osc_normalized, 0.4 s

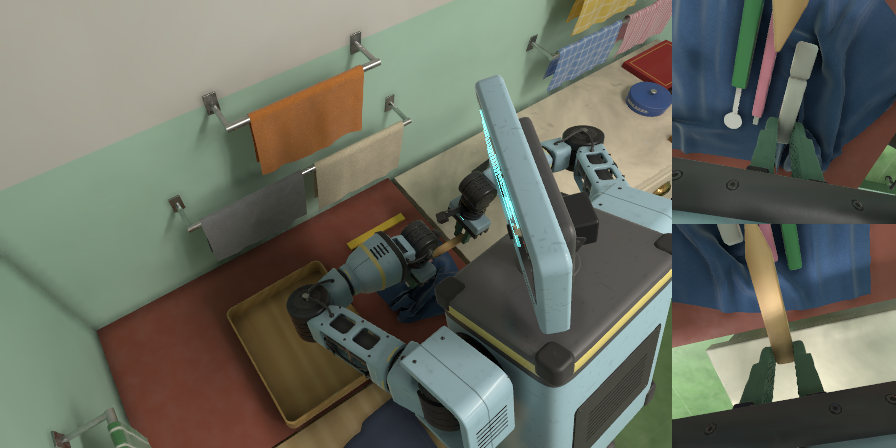R 353 -182 75, 0 0 -100, 99 -10 0, 21. L 348 13 46, -1 1 -100, -100 6 1, 15. Base. Camera -16 511 1220, 45 -32 -83, -61 -79 -3

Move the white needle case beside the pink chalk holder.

[0.000, 0.000, 0.000, 0.000, 0.000, 0.000, 0.80, 0.032, 0.000, -0.021, -0.004, -0.007, -0.029, 0.86, 0.000, 0.000, 0.000]
